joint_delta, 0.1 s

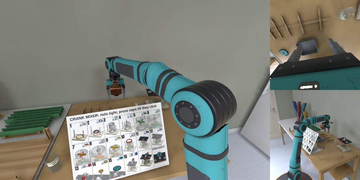R joints -37 12 84 0 83 -157, 641 429 969, 1 0 -100, 24 -97 1, 88. Base. Camera -66 252 1393, 88 6 -47, 7 -100 -1

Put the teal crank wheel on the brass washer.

R441508510502482511500 B500500500
